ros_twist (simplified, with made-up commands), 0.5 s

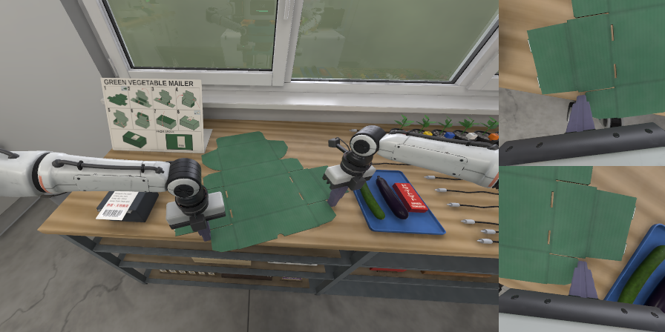R 501 -282 13, 0 1 -100, 28 -96 -1, 0. L 385 126 12, 0 0 -100, 27 -96 0, 0. Base. Head 0 45. Camera 152 0 538, 71 0 -71, 0 -100 0

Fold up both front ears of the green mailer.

right_twist: {linear: {x: -0.175, y: 0.072, z: 0.009}, angular: {x: -0.01, y: 0.00, z: -0.46}}
right_gripper: {position: 0.000}
left_twist: {linear: {x: 0.014, y: 0.098, z: 0.010}, angular: {x: -0.01, y: 0.00, z: -0.45}}
left_gripper: {position: 0.000}
cmd_vel: {linear: {x: 0.000, y: 0.000}, angular: {z: 0.000}}
head: {pan: 0.00, tilt: 0.00}
